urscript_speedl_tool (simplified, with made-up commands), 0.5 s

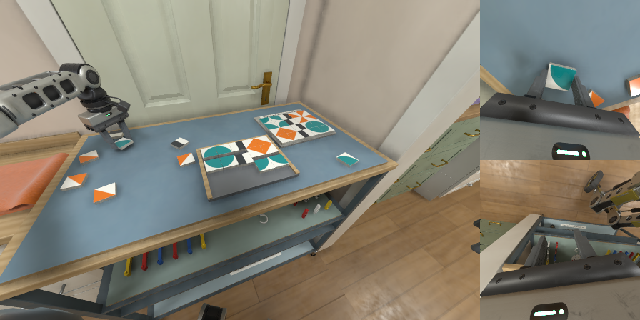R 406 269 111, -1 100 0, -77 -1 -64, 52. L -417 328 462, 0 100 1, -39 1 -92, 47. Base. Head 10 42. Camera 367, 0 67 74, 100 0 0

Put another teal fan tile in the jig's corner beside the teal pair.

right: speedl(in_tool([0.000, 0.000, 0.000, 0.00, 0.00, 0.00]), a=5)
right: rq_move(134)
left: speedl(in_tool([0.153, -0.020, -0.061, 0.00, 0.00, -0.20]), a=5)
left: rq_move(168)
set_base([0.000, 0.000, 0.000])
set_head([0.00, 0.00])
